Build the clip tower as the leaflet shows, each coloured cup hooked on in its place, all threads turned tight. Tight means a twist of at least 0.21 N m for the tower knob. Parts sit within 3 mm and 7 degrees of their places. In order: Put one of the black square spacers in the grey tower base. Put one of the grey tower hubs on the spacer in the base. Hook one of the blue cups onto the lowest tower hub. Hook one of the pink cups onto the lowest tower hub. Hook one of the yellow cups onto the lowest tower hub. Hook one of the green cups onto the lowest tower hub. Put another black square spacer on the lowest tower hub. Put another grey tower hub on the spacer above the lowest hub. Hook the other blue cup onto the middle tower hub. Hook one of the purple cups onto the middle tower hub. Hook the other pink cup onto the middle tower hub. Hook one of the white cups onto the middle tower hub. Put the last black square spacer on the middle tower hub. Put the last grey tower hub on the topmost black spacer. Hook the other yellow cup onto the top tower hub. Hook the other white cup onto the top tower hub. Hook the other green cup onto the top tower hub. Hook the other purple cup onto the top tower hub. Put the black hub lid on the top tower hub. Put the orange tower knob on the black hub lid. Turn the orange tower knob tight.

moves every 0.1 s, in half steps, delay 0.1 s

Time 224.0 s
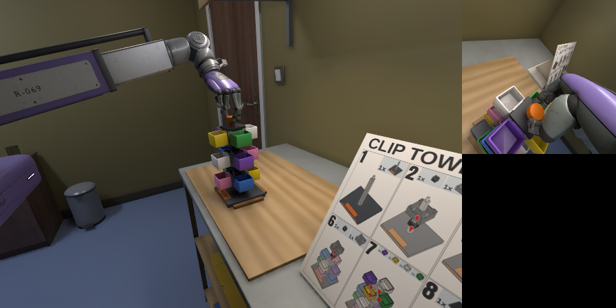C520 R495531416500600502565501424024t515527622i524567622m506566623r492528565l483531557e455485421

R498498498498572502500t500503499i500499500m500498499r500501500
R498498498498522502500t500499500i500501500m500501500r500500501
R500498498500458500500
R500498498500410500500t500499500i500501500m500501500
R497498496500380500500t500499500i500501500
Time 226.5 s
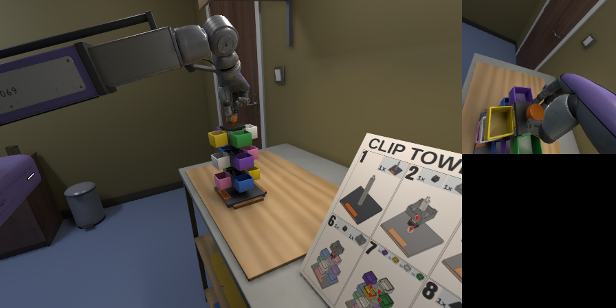C520 R495531416500600501519500598025t516526622i524566622m506566623r492530575l484531565e467485381

R500500498500632500500r500499496l501500497
R500500498500636500500r500499496
R500500498500636500500m500491497r500499496l500500498
R500500498498634498500
R500500498498636498500i499496499r500500496l500501499
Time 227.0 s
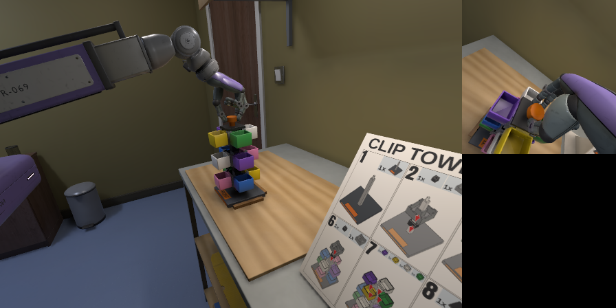C520 R495531416498600501597501524024t515527622i524567622m506567623r492529569l484530559e447486394

R500498498498634498500
R499498496498636500500
R499500496498636502500r500500497l500500499
R499500496498632502500
R497498496498624502500
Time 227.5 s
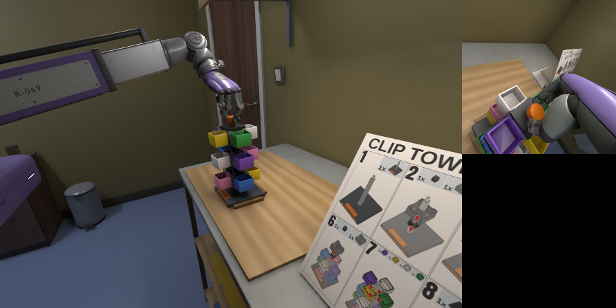C520 R495531416500600502565502424025t515527622i524567622m506566623r492529566l483531557e454485419

R497498496496596503500t500507498i500498500m500496499r500500499
Rt501500500i500501500m499500500r500500501l500500501
R497498496498488502500t500499500m500501500
R497500496500430500500i500501500
R500500498502390500500t500499500i500501500m500501500
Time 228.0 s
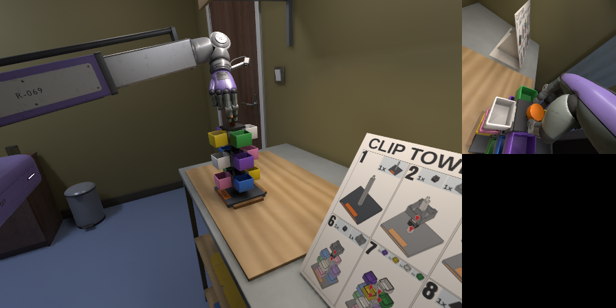C520 R495531415500600501508501400027t515526622i524567622m506567623r492528565l483531556e467485428

R500498498502372498500i500502500m500502500
R500496498502366498500t500499500
R500496498502366498500
R500496498501366496500t500499500m500502500r500500503l500500502
R500498498501366496500r500501506l500499505
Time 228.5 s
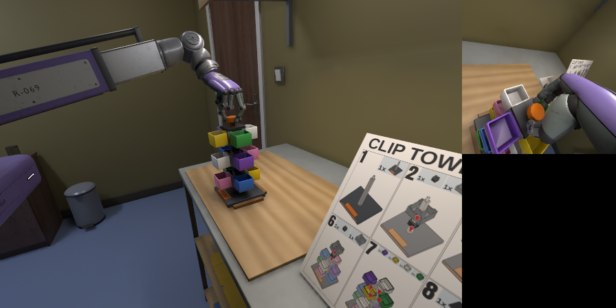C520 R495532416498600501589502455031t515524622i524570622m506569623r492528566l483531557e449485411

R500496498501366496500i500501501l500501507
R500496498504364497500r499502508l500501507
R500496498504366497500r499502506l500502507
R502496498504366497500i500501500r500501503l500501506
R502496498504370497500t500504500i500495500m501496500r500501502l499501505
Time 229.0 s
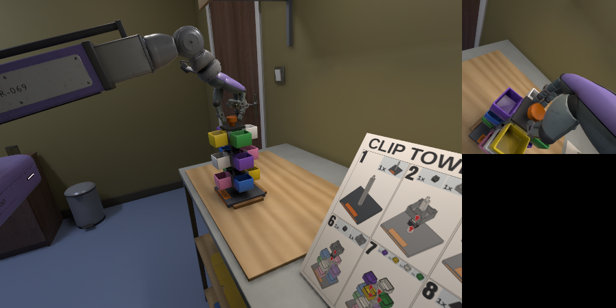C520 R495532416499600499581502559033t515523622i524571623m506571623r491530576l483531566e452486388

R502496500504380499500t500508500i500492500m501493500
R500496498504408499500t500511500m500495500
R500496498504450499500t500502499m500499499
Rt499507497i499495499m500498498r500500499l501500500
Rt499512496i499493499m500494498r500499496l501499497
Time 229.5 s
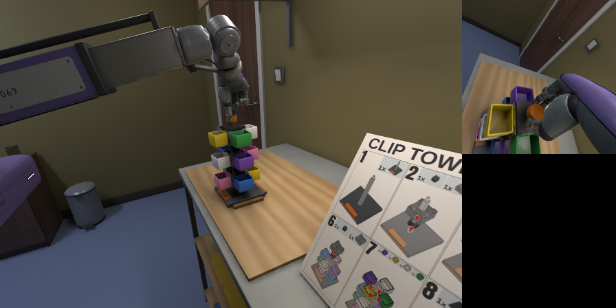C520 R495531416500600500513500599026t517526623i524566623m506567624r491531578l482532570e471486381

Rt498511497i499494499m500495499l502499496
R500498498500508500500t499515495i499492498m500494498r500499496
R500498500498544500500t499521492i498489497m499491496r500499496l502500496
R500498500498586502500t500522492r500499496l501500496
R500498498500612500500t501524491i498488497m499490496r500499496l501499496
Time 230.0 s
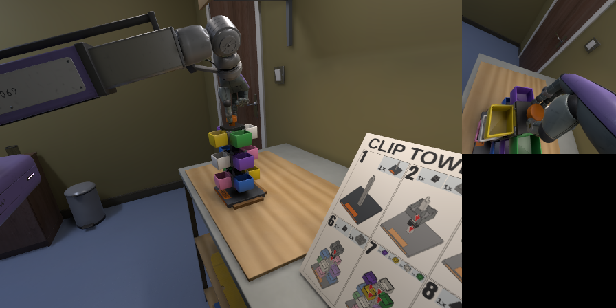C520 R495532416500600500520500598024t516526622i524565623m506566622r492530574l483531565e469486381

R498496498500620500500t502525491m500489496r500499496l501499496
R498496498500620500500t503528489i498486497m500488496r500499496l501500496
R498498498500620500500t504530488i497484496m500485495r500499496
R497498496500620500500t506529488m499485494r500499496
R497498496500620500500m499484494r500500496l500501498
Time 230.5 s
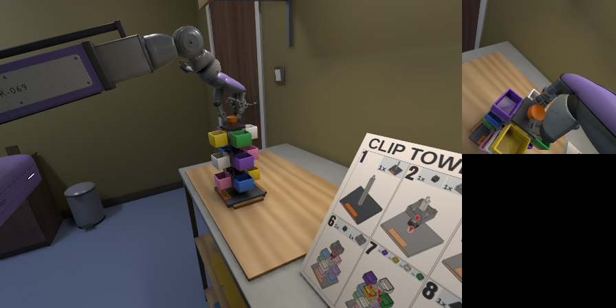C520 R495532416499600501591501541023t512528622i524564623m507567623r492529568l484530559e449486391

R500498498500622502500m499484493
R498498498498616502500
R498498498498578500500t507529487r500500497
hold
hold
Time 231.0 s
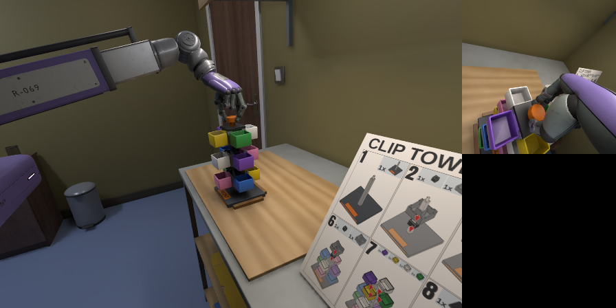C520 R495531416501600502589500454023t512528622i524564623m507567623r492529565l483531556e447486411

R497496496500502502500
Rt509529487
hold
R496498497500520502500
R498498498501554504500
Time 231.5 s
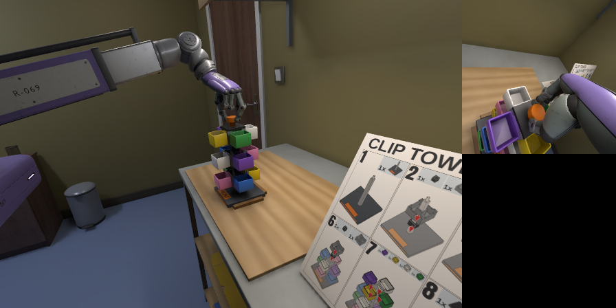C520 R495531416501600502587500451023t513528622i524564623m507567623r492528564l483531556e448486412

R498498498501582504500
R498498498501596504500
R496496499500580502500
R496496499498544502500
hold
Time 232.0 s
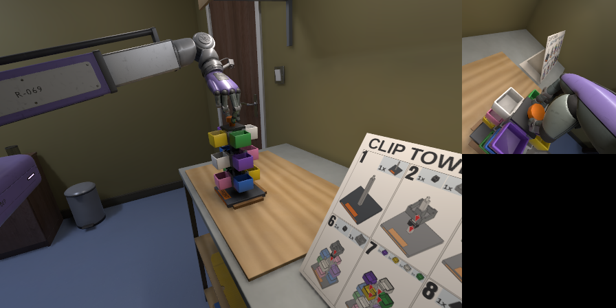C520 R495532416501600502546501411023t514528622i524565623m507567623r492528564l483531556e458485424

R496496499500504502500t509529487i497483495
hold
hold
R496496499502508502500
R498496498502540502500
